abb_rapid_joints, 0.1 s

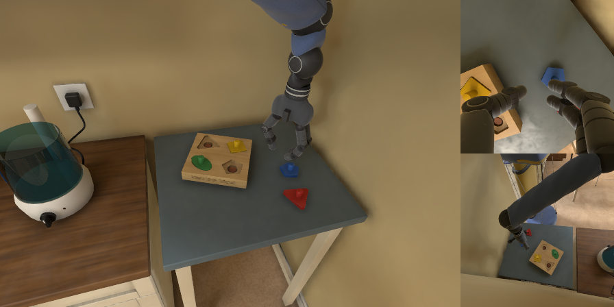R joints 91 24 119 117 63 -13 -17, 280 -740 84, 1 -1 -100, -86 51 -1, 35, tips 0 -29 176, 15 28 178, -15 28 178. Torso joints 857. Base. Camera 431 -177 551, 0 -75 -67, -100 -5 5
MoveAbsJ [91.3,24.3,118.9,116.8,62.7,-12.8,-17.1], vmax, fine, tool0;
g_MoveTo 34.9;
Set_thumb [0.0,-29.4,176.1];
Set_index [15.2,28.1,177.7];
Set_middle [-15.2,28.1,177.7];
Set_torso [857.1];
Set_base [0.0,0.0,0.0];

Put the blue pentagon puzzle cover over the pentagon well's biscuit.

MoveAbsJ [89.6,26.0,120.3,118.1,63.0,-14.8,-19.9], vmax, fine, tool0;
g_MoveTo 34.8;
Set_thumb [0.0,-29.9,176.2];
Set_middle [-15.2,28.0,177.8];
